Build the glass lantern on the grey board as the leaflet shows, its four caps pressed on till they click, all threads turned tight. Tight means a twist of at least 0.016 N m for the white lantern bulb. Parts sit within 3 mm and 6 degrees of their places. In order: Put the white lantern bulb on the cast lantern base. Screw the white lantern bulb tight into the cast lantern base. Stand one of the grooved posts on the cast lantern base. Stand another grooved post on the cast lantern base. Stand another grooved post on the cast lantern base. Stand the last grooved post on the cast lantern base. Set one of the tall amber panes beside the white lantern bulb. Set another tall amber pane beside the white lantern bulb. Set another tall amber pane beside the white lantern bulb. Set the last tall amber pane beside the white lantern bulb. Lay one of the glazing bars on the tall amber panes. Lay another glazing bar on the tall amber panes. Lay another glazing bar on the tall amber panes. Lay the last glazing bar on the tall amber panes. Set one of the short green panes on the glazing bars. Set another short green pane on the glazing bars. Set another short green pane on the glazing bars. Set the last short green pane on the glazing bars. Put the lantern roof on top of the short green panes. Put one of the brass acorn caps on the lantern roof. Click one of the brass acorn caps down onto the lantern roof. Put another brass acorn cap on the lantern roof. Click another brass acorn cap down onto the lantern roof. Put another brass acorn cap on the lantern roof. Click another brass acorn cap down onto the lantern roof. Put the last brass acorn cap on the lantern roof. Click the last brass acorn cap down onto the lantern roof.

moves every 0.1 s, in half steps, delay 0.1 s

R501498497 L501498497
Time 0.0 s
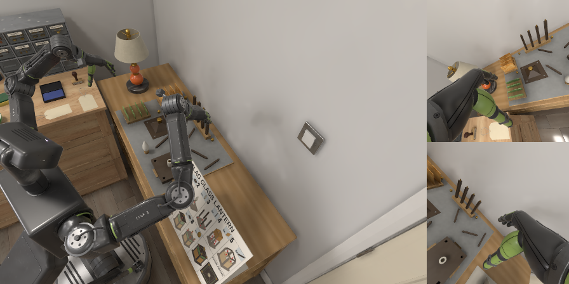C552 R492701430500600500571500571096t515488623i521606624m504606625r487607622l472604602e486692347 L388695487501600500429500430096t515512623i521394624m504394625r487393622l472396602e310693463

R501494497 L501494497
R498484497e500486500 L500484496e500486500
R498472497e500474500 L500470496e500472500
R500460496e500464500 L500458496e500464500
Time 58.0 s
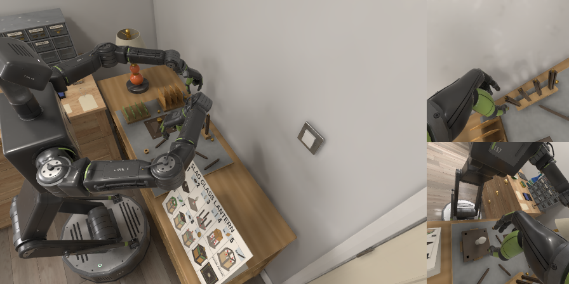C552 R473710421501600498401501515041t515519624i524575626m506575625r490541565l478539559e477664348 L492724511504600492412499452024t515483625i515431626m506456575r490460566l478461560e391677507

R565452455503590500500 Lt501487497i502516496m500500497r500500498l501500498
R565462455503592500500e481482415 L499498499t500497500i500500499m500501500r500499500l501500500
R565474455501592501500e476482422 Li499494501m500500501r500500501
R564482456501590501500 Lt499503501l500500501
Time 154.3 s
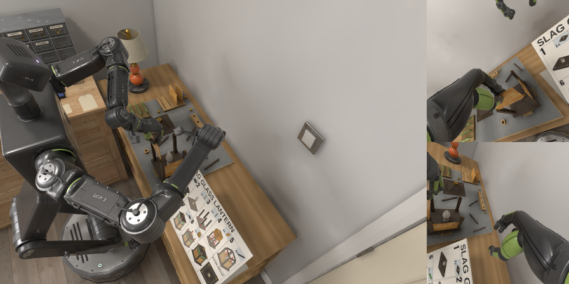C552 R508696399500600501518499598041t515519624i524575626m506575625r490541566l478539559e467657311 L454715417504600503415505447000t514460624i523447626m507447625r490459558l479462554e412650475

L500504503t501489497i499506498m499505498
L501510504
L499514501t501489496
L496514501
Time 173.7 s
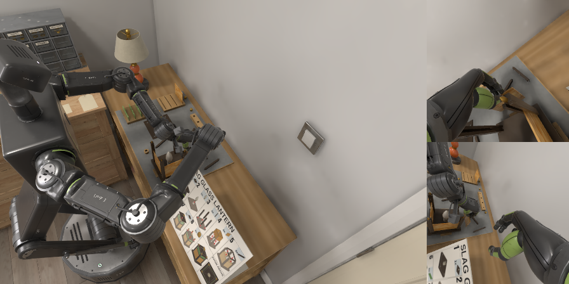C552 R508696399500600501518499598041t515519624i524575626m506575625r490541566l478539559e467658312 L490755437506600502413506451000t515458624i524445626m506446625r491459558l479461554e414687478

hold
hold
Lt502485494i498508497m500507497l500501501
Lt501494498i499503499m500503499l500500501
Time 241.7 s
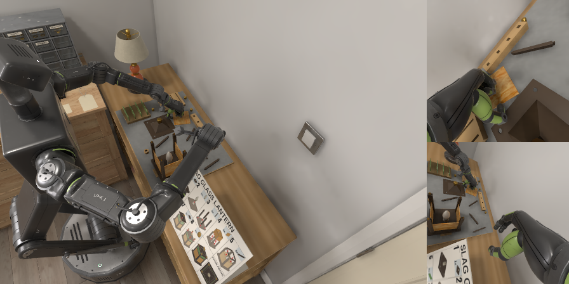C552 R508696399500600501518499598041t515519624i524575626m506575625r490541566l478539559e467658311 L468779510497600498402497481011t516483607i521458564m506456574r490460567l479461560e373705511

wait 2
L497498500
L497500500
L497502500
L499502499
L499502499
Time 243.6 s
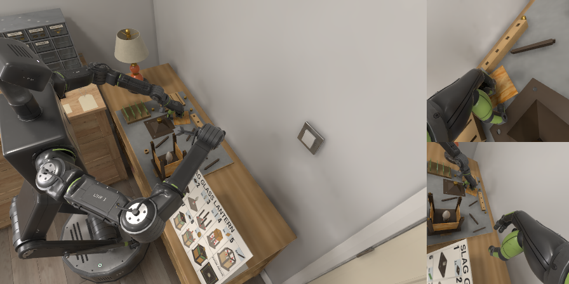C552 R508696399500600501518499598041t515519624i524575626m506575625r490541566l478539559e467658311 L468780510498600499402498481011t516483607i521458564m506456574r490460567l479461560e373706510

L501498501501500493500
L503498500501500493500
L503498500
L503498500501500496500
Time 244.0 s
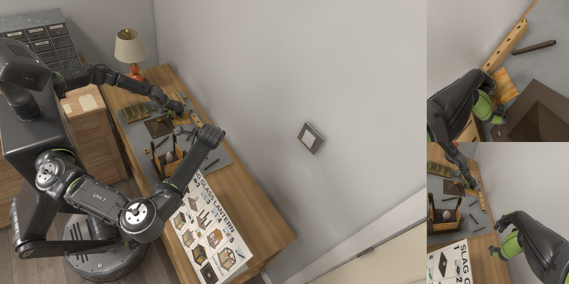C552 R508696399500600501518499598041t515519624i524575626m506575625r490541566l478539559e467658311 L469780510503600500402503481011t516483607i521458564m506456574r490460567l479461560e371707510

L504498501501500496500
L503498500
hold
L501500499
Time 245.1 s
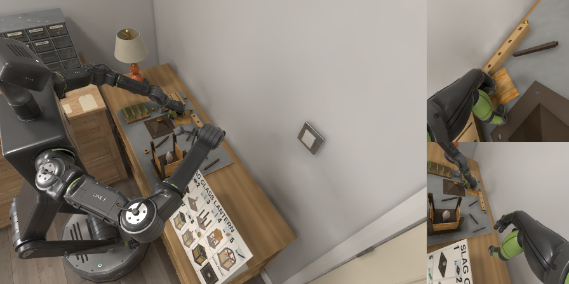C552 R508696399500600501518499598041t515519624i524575626m506575625r490541566l478539559e467658311 L470780510505600501402505481012t516484607i521458564m506456574r490460567l479461560e372707510

L501486499
L501484501
L501482501
L503482500
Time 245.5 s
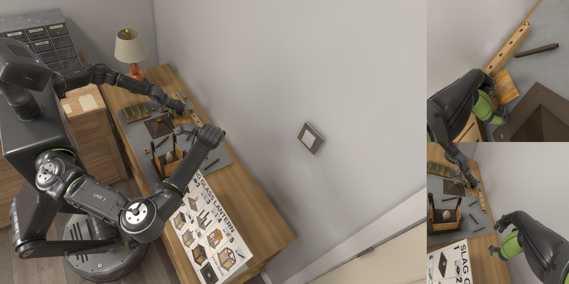C552 R508696399500600501518499598041t515519624i524575626m506575625r490541566l478539559e467658311 L470778510505600501402505481012t516484607i521458564m506456574r490460567l479461560e371706511

L503482500
L504480499
L504480499
L506480500
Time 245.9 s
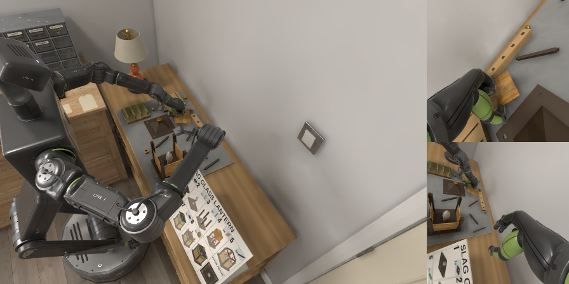C552 R508696399500600501518499598041t515519624i524575626m506575625r490541566l478539559e467658311 L470774510505600501402505481013t516485607i521458564m506456574r490460567l479461560e371705511

L504480501
L506482500
L504488501
hold
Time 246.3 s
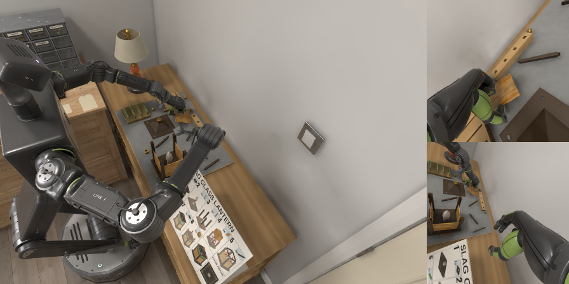C552 R508696399500600501518499598041t515519624i524575626m506575625r490541566l478539559e467658311 L471772510505600501402505481013t516485607i521458564m506456574r490460567l479461560e371704512

hold
hold
L503492500
L506488500
L507486501
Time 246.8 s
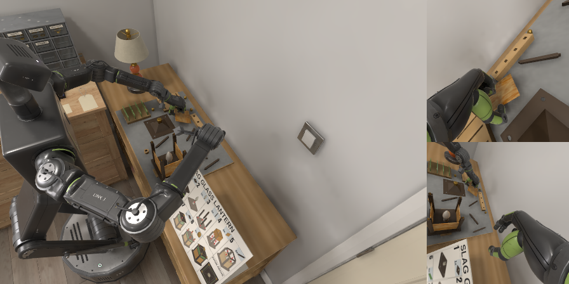C552 R508696399500600501518499598041t515519624i524575626m506575625r490541566l478539559e467658311 L472771510505600501402505481013t516485607i521458564m506456574r490460567l479461560e372703512

L507484501
L507484501
L510484501
L510484501
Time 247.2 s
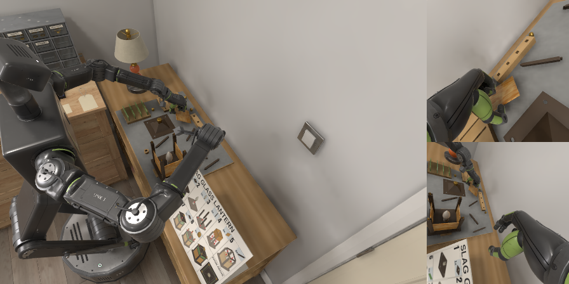C552 R508696399500600501518499598041t515519624i524575626m506575625r490541566l478539559e467658311 L473768511505600501402505481013t516485607i521458564m506456574r490460567l479461560e372702512

L510484501
L510488501
L510488501
hold
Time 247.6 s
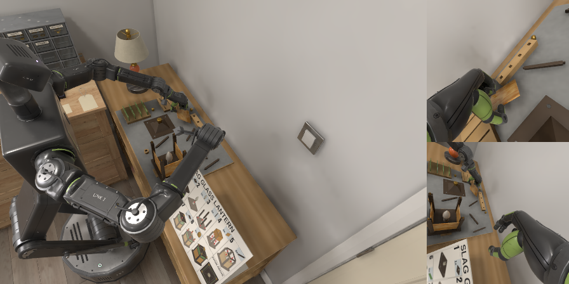C552 R508696399500600501518499598041t515519624i524575626m506575625r490541566l478539559e467658311 L475765511505600501402505481013t516485607i521458564m506456574r490460567l479461560e374701512

hold
hold
L504496499
L508492500
L510490501
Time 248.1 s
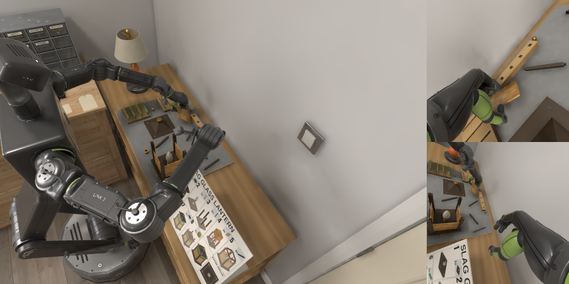C552 R508696399500600501518499598041t515519624i524575626m506575625r490541566l478539559e467658311 L475764511505600501402505481013t516485607i521458564m506456574r490460567l479461560e374701512

L510490501
L510490501
L510490501
L510492501
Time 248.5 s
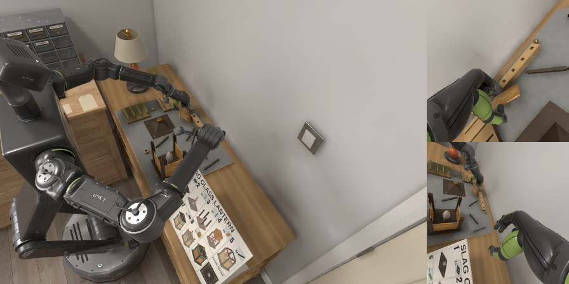C552 R508696399500600501518499598041t515519624i524575626m506575625r490541566l478539559e467658311 L477762512505600501402505481012t516484607i521458564m506456574r490460567l479461560e376700511

L510492501
L511492503
L511494503
L506496500
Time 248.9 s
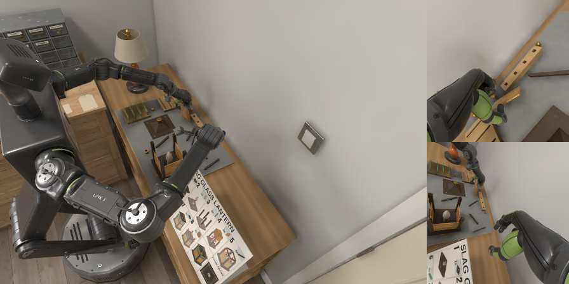C552 R508696399500600501518499598041t515519624i524575626m506575625r490541566l478539559e467658311 L480760512505600501402505481012t516484607i521458564m506456574r490460567l479461560e378699510

L501500499
hold
hold
L503500500
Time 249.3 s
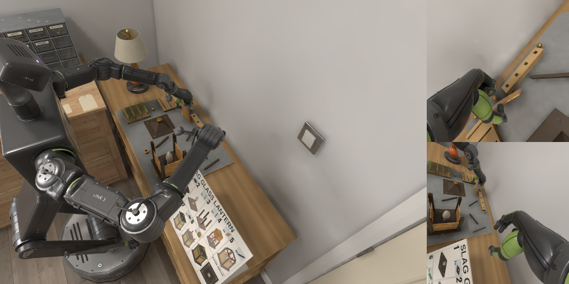C552 R508696399500600501518499598041t515519624i524575626m506575625r490541566l478539559e467658311 L481759512505600501402505481012t516484607i521458564m506456574r490460567l479461560e379699510

L507498501
L510496501
L510496501
L510496501
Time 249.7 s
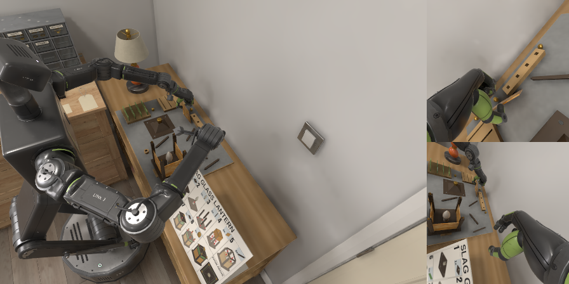C552 R508696399500600501518499598041t515519624i524575626m506575625r490541566l478539559e467658311 L482758513505600501402505481011t516484607i521458564m506456574r490460567l479461560e381698509

L511496503e516494493
L511498503e517496492
L510498501e511498492
L507500501
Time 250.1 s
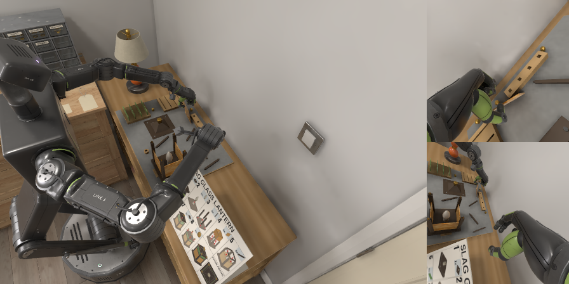C552 R508696399500600501518499598041t515519624i524575626m506575625r490541566l478539559e467658311 L485757513505600501402505481011t516483607i521458564m506456574r490460567l479461560e383697508

L506500500
L503500500
hold
L497502500
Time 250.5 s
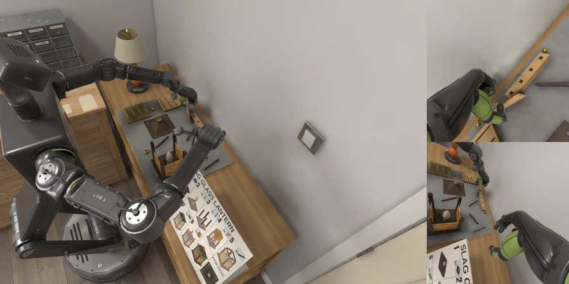C552 R508696399500600501518499598041t515519624i524575626m506575625r490541566l478539559e467658311 L487757513505600501402505481011t515483607i521458564m506456574r490460567l479461560e385697507

hold
hold
L500502500
L504500501
L507500501
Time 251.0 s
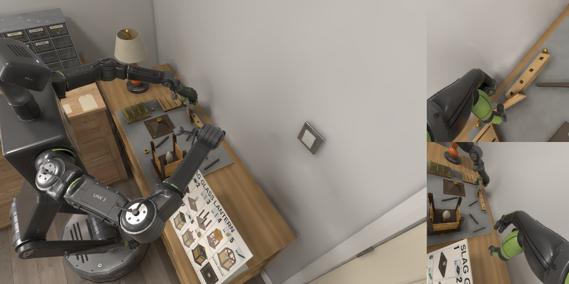C552 R508696399500600501518499598041t515519624i524575626m506575625r490541566l478539559e467658311 L488757513505600501402505481011t515483607i521458564m506456574r490460567l479461560e386697507

L507500501
L507500501
L507500501
L507500501
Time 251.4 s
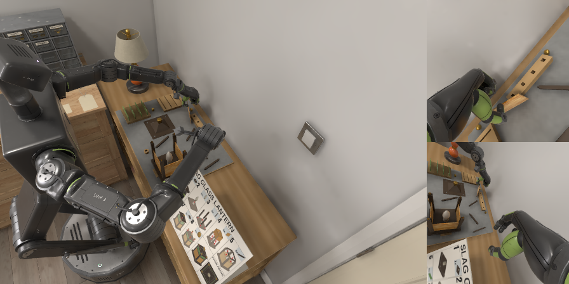C552 R508696399500600501518499598041t515519624i524575626m506575625r490541566l478539559e467658311 L490756514505600501402505481011t515483606i521458564m506456574r490460567l479461560e388697505

L506500500
L504500501
L504500501
L503500500
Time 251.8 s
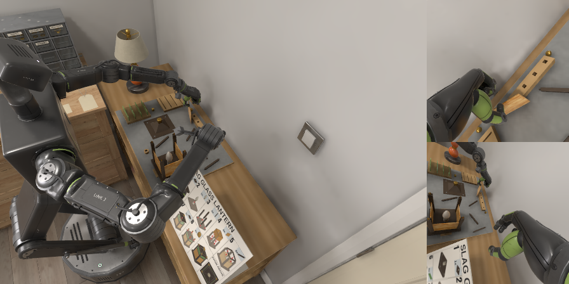C552 R508696399500600501518499598041t515519624i524575626m506575625r490541566l478539559e467658311 L492756514505600501402505481011t515483606i521458564m506456574r490460567l479461560e390697504

L501500501
L500500500
L500500500
hold
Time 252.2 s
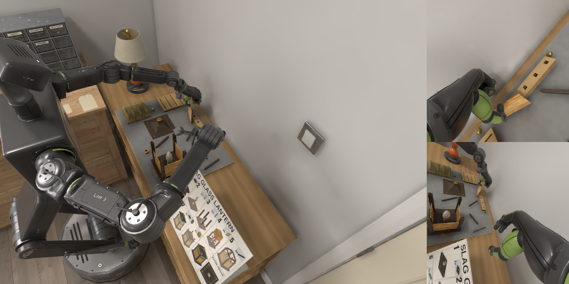C552 R508696399500600501518499598041t515519624i524575626m506575625r490541566l478539559e467658311 L493756514505600501402505481011t515483606i521458564m506456574r490460567l479461560e391697503

hold
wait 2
L497498500
L497496500
L497494500
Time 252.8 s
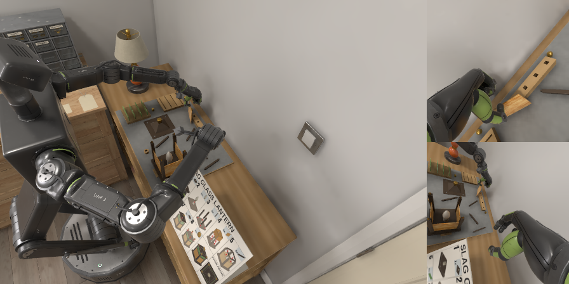C552 R508696399500600501518499598041t515519624i524575626m506575625r490541566l478539559e467658311 L493756515505600501402505481011t516483607i521458564m506456574r490460567l479461560e391697503

L497490500
L497488500
L497484500
L497478500
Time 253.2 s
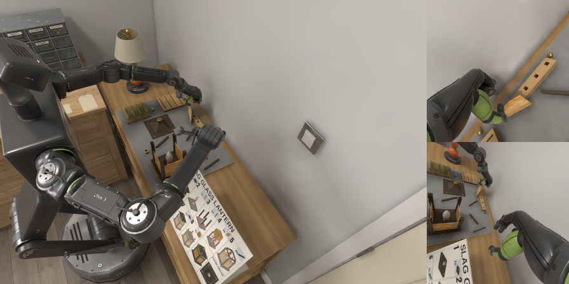C552 R508696399500600501518499598041t515519624i524575626m506575625r490541566l478539559e466658311 L493755514505600501402505481011t516483607i521458564m506456574r490460567l479461560e391696503

L497472500
L497468500
L497468500
L496470499
